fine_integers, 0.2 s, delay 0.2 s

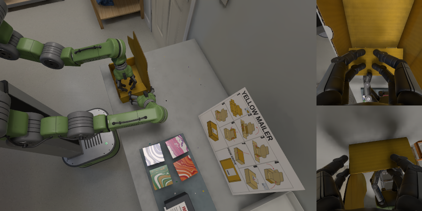R 516 -75 64, -9 79 -61, -99 -2 12, 95, tips 18 -55 147, 18 55 147, -18 51 147, -18 -55 147. L 465 -17 71, 1 -23 -97, 100 0 1, 16, tips 18 16 146, 18 -16 146, -18 -15 145, -18 14 146. Base. Camera 447 -481 885, 16 34 -93, 93 -36 3
51596,-7519,6374,-16790,17483,9494,9464,1833,-5528,14652,1842,5536,14655,-1842,5125,14696,-1842,-5532,14677,46464,-1688,7112,21003,20902,-2364,1575,1814,1553,14633,1842,-1622,14629,-1842,-1538,14548,-1842,1419,14563,0,0,0

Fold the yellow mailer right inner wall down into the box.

51507,-7650,6255,-15981,17256,10555,9412,1833,-5487,14689,1842,5553,14657,-1842,4481,14792,-1842,-5044,14663,46507,-1896,3600,20415,20319,-3534,1571,1863,1535,14589,1842,-1546,14611,-1842,-1609,14707,-1842,1722,14682,-4,-5,-4
